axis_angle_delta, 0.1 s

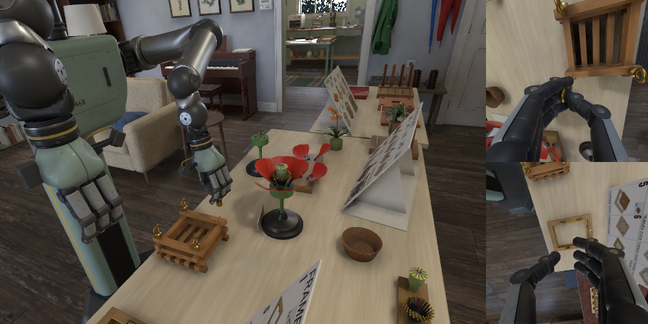R 526 -373 321, 0 0 -100, 99 -12 0, 20, tips 0 -20 145, 23 18 147, 0 18 146, -23 18 147. L 554 -40 155, 19 -5 -98, -95 22 -20, 0, tips 0 1 143, 23 0 145, 0 -7 147, -23 -3 145. Base. Camera 919 -588 607, -39 79 -48, 91 41 -7

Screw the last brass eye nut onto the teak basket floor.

right position: 0.0 0.1 0.0; gripper: 2.0; thumb: 0.0 0.1 0.0; index: 0.0 0.0 0.0; middle: 0.0 0.0 0.0; ring: 0.0 0.0 0.0
left position: 0.2 -1.0 -2.2; rotation: -0.51 -0.52 -0.68 0.5; thumb: 0.0 -1.0 -0.5; index: 0.0 0.3 -0.1; middle: 0.0 1.1 -0.4; ring: 0.0 0.2 -0.1
base: 0.0 0.0 0.0
